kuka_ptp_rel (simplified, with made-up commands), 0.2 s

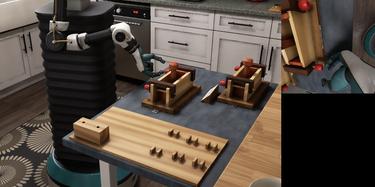R joints -10 14 118 15 -65 158, 473 -277 82, 91 34 -24, -14 -31 -94, 29, tips 15 25 124, 24 69 125, 6 69 126, -10 40 64, -21 39 59. Torso joints 457. Base. Camera 694 -1682 638, -20 88 -43, 98 21 -1

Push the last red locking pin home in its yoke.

PTP_REL {A1 1.28, A2 0.09, A3 -0.87, A4 0.28, A5 -0.40, A6 -0.14}
GRIP(29.3)
SET_ring({ring_x 0.0, ring_y -0.1, ring_z 1.4})
SET_little({little_x -0.3, little_y -0.2, little_z 1.3})
